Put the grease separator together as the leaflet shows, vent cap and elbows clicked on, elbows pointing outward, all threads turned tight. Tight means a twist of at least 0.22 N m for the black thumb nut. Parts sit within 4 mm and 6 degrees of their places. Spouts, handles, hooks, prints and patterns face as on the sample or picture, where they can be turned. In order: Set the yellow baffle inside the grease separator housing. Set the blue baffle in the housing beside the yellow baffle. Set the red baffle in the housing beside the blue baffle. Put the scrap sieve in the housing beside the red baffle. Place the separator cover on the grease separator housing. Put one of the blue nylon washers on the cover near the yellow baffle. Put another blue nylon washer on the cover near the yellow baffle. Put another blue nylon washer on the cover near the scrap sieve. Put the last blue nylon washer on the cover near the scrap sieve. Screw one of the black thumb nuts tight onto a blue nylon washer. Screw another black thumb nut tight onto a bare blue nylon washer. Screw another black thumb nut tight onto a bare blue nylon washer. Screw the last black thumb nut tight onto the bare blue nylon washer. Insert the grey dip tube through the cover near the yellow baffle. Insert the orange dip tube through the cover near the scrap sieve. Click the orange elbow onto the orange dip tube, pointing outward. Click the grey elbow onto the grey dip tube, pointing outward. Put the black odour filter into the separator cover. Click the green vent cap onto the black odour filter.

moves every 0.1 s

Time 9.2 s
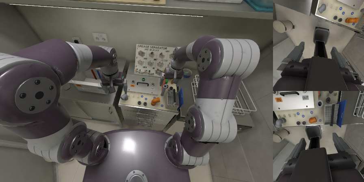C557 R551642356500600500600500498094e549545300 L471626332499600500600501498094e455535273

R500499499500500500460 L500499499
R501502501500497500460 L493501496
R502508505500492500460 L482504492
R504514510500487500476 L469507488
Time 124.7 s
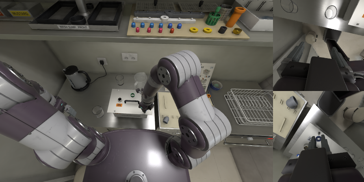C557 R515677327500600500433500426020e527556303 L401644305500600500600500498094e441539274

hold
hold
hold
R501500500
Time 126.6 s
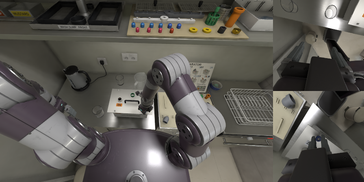C556 R514684328500600501433501426020e524562308 L401644305500600500600500498094e441539275

hold
hold
hold
hold
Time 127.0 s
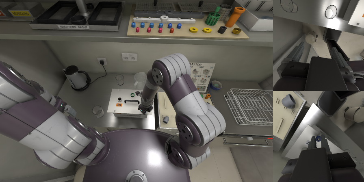C556 R514684328500600501433501426020e524561308 L401644305501600500600500498094e441539275

hold
R501501499
R501497500
R501496500
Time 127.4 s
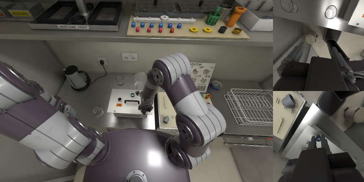C557 R514684327500600500433500426020e525561307 L401644305501600500600499498094e441539274

hold
R500499499
R500501499
R501503499
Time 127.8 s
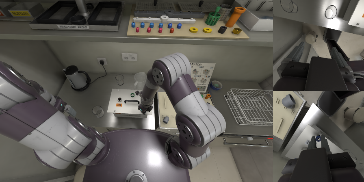C556 R514684328500600500433500426020e525561307 L401644305500600500600500498094e441539275

R501505500
R501503500
hold
hold
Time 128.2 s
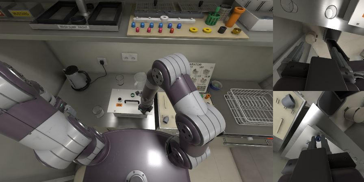C556 R514684328500600501433500426020e524561308 L401644305500600500600500498094e441539275

hold
hold
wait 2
R501500500
R502497500
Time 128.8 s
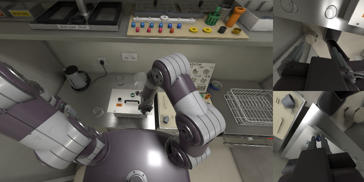C556 R514684328500600500433500426020e524561308 L401644305500600500600500498094e441539275

R502496501
hold
hold
R501501499
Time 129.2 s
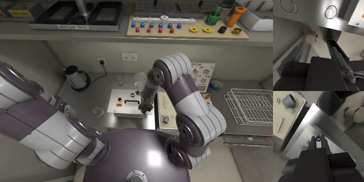C556 R514683328500600500433500426020e525561307 L401644305500600500600500498094e441539274

R501504499
R501505499
hold
hold
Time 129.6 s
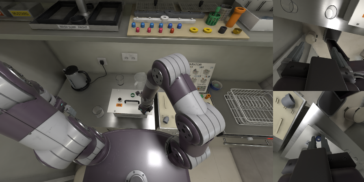C556 R514685328500600500433500426020e525562308 L401644305501600500600499498094e442539274

hold
R502500499
hold
R502503499
R502509499
R502510499
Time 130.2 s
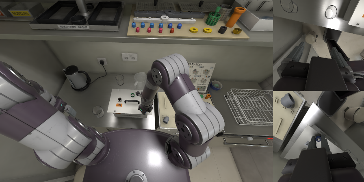C556 R514687328500600500433500426020e524563309 L401644305501600500600499498094e442539274

hold
hold
hold
R502500499500500500511
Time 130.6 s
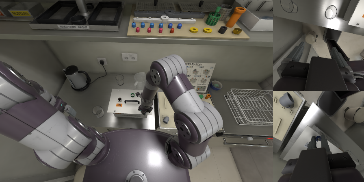C556 R514688328500600500433500426020e524564310 L401644305501600500600499498094e442539274

hold
hold
R501499499
hold
hold
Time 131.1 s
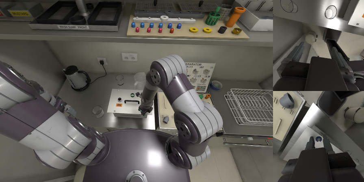C556 R514688328500600500433500426031e524564310 L401644305500600500600500498094e441539274

hold
R502485499 L513505505500499500460
R505470499 L526511512500498500460
R514459496 L539516515500498500460
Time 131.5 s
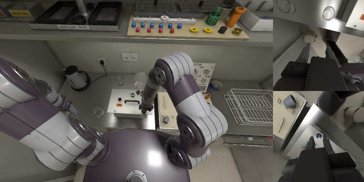C557 R516680327500600501433500426031e526560306 L408647309500600499600500499040e442539275

R525456492 L547520516500497500500
R535457488 L551522515501497500500
R542463486 L552523513501497499500
R547470484 L553523511501496499500
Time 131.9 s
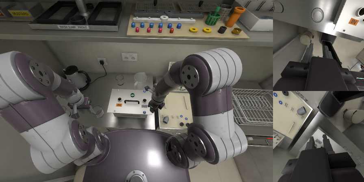C556 R530664323499600501433500426031e538547292 L428657315500600499600500504036e445541281

R550475484 L553524510501496499500
R552479483 L553524509501497499500
R552481483 L552524508500497499500
R553484482 L552524506500497499500
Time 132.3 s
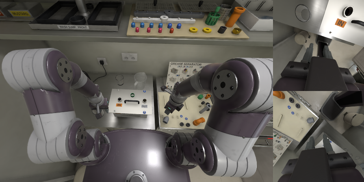C556 R551655316499600501433500426031e548541279 L449667320499600499600501509036e450545291

R554486482 L553524504501496498500
R554487482 L553524502501496498500
R554487482 L551523500501497499500
R554486482e504500495 L542519496500498499500e533514520
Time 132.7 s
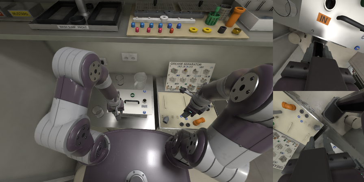C556 R573650309499600501433500426031e552539271 L469677321499600500599501514036e463552301

R554487482 L531514494500498498500
R554487482 L517508496
R551487482 L506503498
R542489485
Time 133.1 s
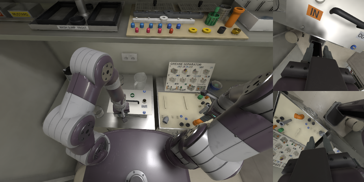C556 R592645303499600501433500426031e556539270 L475681320500600500599500515036e469555305

R532492488
R518495493
hold
hold
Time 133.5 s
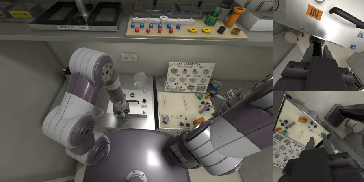C556 R601643300499600500433500426031e559539271 L475680320500600500599500515036e469555305

R499499499
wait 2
R499499499
R498499499
L498500499
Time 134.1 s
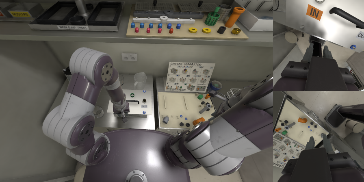C556 R601643300500600500433500426031e559539271 L476680320500600500599500515036e469555305

hold
hold
hold
B500497500
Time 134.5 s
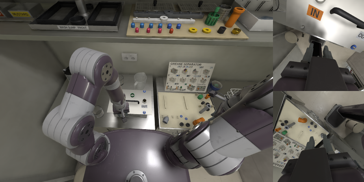C556 R601643300500600500433500426031e559539271 L475681320500600500599500515036e469555305

B500489500
B500477500
L503499500 B500465500
B500454500
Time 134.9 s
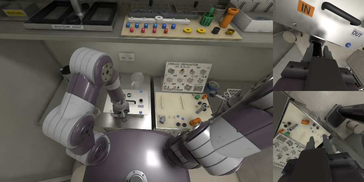C556 R602643300501600500433500426031e560539271 L477681320501600500599499515036e470555305

B500446500
B500441501
L500499499 B501438501
B501438500
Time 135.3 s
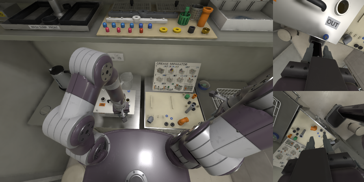C556 R601643300500600500433500426031e559539271 L475680320500600500599500515036e469555305

B500441500
B500447500
B500455500
B500464500
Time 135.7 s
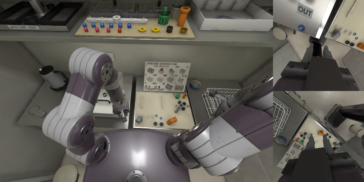C556 R600644300500600500433500426031e555539271 L474680320500600500599500515036e465555305

B500476500
B500489500
hold
hold
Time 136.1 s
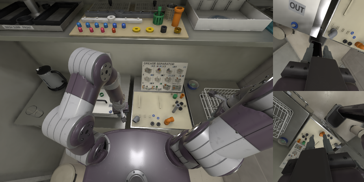C556 R600643300500600500433500426031e558539271 L474680320500600500599500515036e468555305

hold
hold
hold
hold
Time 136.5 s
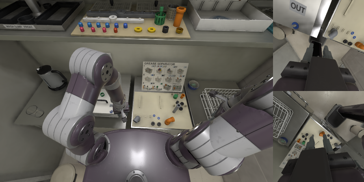C556 R601643300500600500433500426031e559539271 L475680320500600500599500515036e469555305

hold
hold
hold
hold
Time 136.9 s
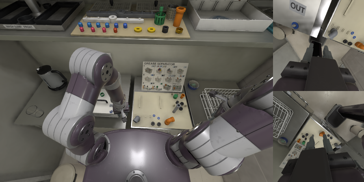C556 R601643300500600500433500426031e559539271 L475680320500600500599500515036e470555305

L512507502500499500500
L526514504500498500500
L538521506500498500500
L546525508500497500500
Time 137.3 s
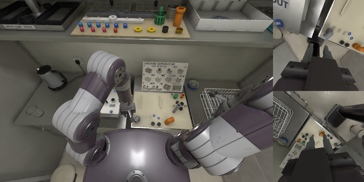C556 R601643300500600500433500426031e559539271 L487687322500600500598500518036e478560308

L550527508500496500500
L550527508500497499500
L550527508501497499500
L550527508501497499500
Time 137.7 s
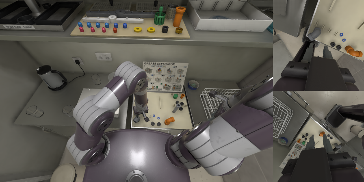C556 R601643300500600500433500426031e559539271 L508699326499600500597501523036e494573311

L550527508501496498500
L550527508500496498500
L550527508500497499500
L549527508500497499500
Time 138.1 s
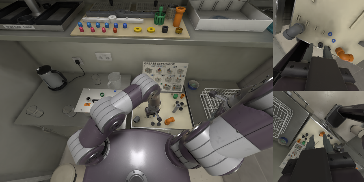C556 R601643300500600500433500426031e559539271 L528711330499600500596501527036e506588311

L549527508500496499500
L547526508501497498500
L540522507501498498500
L530516505501498499500
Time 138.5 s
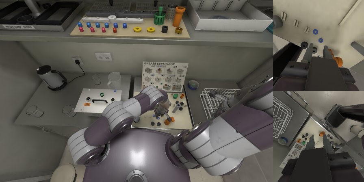C556 R600643300500600500433500426031e558539271 L546721333499600500595501531036e514605310

L516508502
L505502500
hold
L499499500500500499500
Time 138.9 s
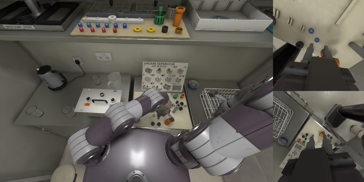C556 R600643300500600500433500426031e558539271 L549723334499600500595500532036e516609309

hold
hold
hold
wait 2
L495509499
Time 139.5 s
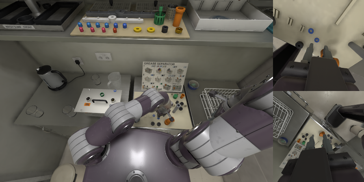C556 R601643300500600500433500426031e558539271 L549723334500600500595500532036e516609309

L491519500
L492525500
L497525500
L499522500
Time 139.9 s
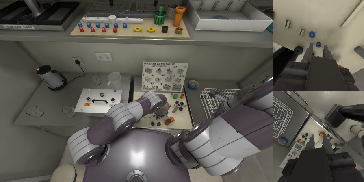C556 R601643300500600500433500426031e559539271 L547731334500600500595500532036e516617310

L499518499
L499509499500500499500
L499503499
hold
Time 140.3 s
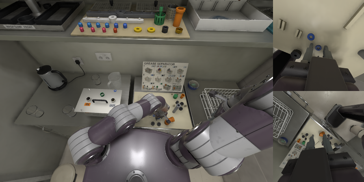C556 R601643300500600500433500426031e559539271 L547736334500600500595500532037e516622310

hold
hold
hold
L499501499500500499464
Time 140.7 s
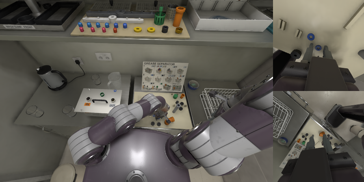C556 R601643300500600500433500426031e559539271 L547736334500600500595500532037e516622310

L499500499
hold
hold
L500500500
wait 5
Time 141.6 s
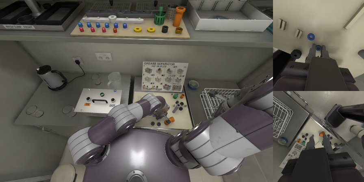C556 R601643300500600500433500426031e559539271 L547736334500600500595500532021e515621310

L499486500
L496471501
L490457503
L482451504
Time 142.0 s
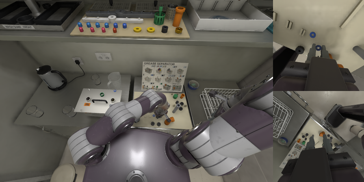C557 R600643300500600500433500426031e558539271 L546729334501600500595499532021e514610311

L473451506
L466454509
L460459511
L456464513
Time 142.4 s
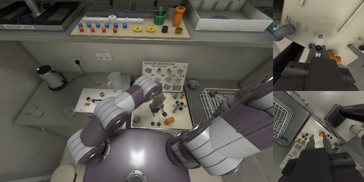C556 R600643300500600500433500426031e559539271 L535710338501600500595499532021e506590314

L453468514
L451471514
L450475514
L449478514
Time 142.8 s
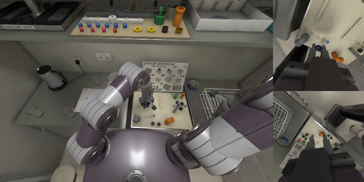C556 R601643300500600500433500426031e559539271 L513696344501600500595499532021e493577317

L448479515
L447481515
L446483515
L446485515
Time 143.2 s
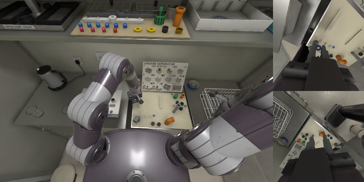C557 R601643300500600500433500426031e559539271 L492688351501600500595499532021e478569320

L445485516
L445486516
L445486515
L446486515
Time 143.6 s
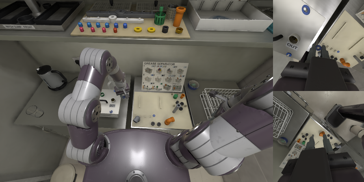C557 R601643300500600500433500426031e559539271 L470683357501600499595499532021e464565322

L446486516
L446486516
L446486515
L446486515
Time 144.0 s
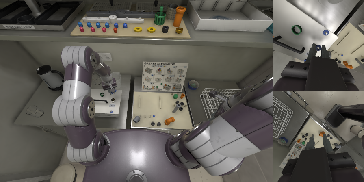C557 R601643300500600500433500426031e559539271 L449677364501600500595499532021e450564322

L446486515
L446486516
L447486515
L446486516
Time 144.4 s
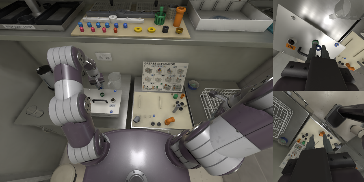C557 R601643300500600500433500426031e559539271 L427672370501600499595499532021e439565323

L446488516
L446492515
L452503513501500501500
L461514511
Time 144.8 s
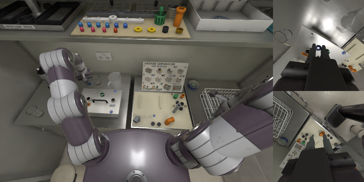C557 R601643300500600500433500426031e560539271 L406670377501600499595499532021e428572325

L476522506
L490524502
L498516499
hold
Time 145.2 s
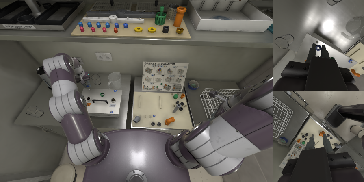C557 R601643300500600500433500426031e560539270 L399679378501600500595499532021e424580328

hold
hold
hold
hold
hold
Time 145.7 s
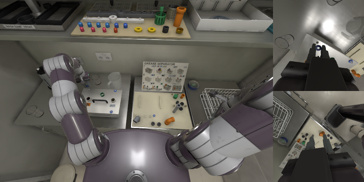C557 R601643300500600500433500426031e560539271 L399678378501600500595500532021e424580328

L501499499
hold
hold
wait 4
L500506495
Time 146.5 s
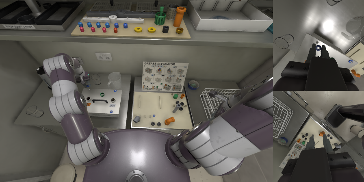C557 R601643300500600500433500426031e560539271 L399678379501600500595500532021e424580328

L499512492
L498514493
L499511497
L500509499
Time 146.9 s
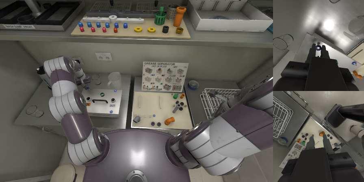C557 R601643300500600500433500426031e560539271 L399684377501600500595499532021e423582329

L501507499
L501504499
hold
hold
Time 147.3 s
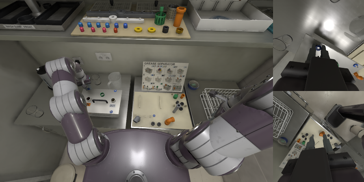C557 R601643300500600500433500426031e560539271 L399686377501600500595500532021e422583329

L500505498
L500510498
L500511498
L500511498499500500500
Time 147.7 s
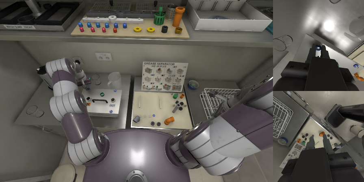C556 R601643300500600500433500426031e559539272 L398686378499600501595500532021e421584331

hold
hold
L500503499
L500496499
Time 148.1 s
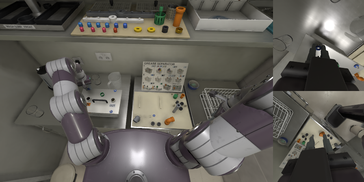C556 R601643300500600500433500426031e559539271 L399686377500600500595500532021e422584330

L500489499
L500483499
L501487498
hold
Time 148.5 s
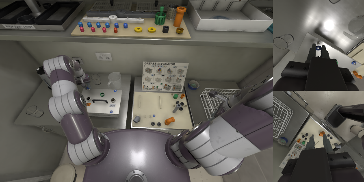C557 R601643300500600500433500426031e559539271 L399682376500600500595500532021e423580328

hold
hold
hold
hold
